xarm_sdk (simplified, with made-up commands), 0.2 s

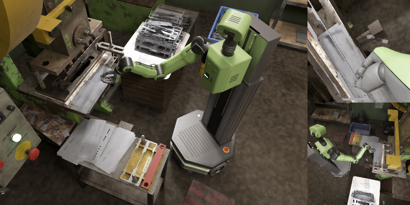R 613 -406 865, 83 -50 -24, -29 -1 -96, 0, tips 17 43 124, 20 54 125, 4 49 124, -12 44 119. Base. Camera 848 658 1978, -30 -53 -79, -88 48 1
arm.set_servo_cartesian([613.3, -406.3, 865.0, -104.1, -8.8, -118.5])
arm.set_gripper_position(0)
arm.move_thumb(17.2, 42.6, 123.8)
arm.move_index(20.1, 53.9, 125.1)
arm.move_middle(3.9, 49.2, 124.1)
arm.move_ring(-11.8, 44.2, 119.3)
base.move(0.0, 0.0, 0.0)

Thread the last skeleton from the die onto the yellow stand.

arm.set_servo_cartesian([610.4, -405.1, 864.7, -104.1, -9.0, -118.6])
arm.move_thumb(17.7, 70.0, 109.9)
arm.move_index(19.6, 35.6, 116.3)
arm.move_middle(4.8, 41.1, 120.1)
arm.move_ring(-11.7, 45.0, 120.2)
